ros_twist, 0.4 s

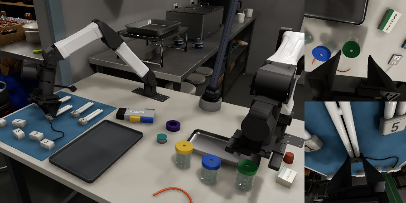R 499 -496 18, 36 4 -93, -11 99 0, 31. L 397 293 109, 0 -2 -100, -4 100 -2, 75. Camera 1010 374 565, -73 -51 -46, -58 82 1

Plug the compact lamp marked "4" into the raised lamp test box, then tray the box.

right_twist: {linear: {x: 0.002, y: 0.087, z: 0.165}, angular: {x: -0.03, y: -0.03, z: 0.01}}
right_gripper: {position: 0.021}
left_twist: {linear: {x: 0.000, y: 0.000, z: 0.000}, angular: {x: 0.00, y: 0.00, z: 0.00}}
left_gripper: {position: 0.075}
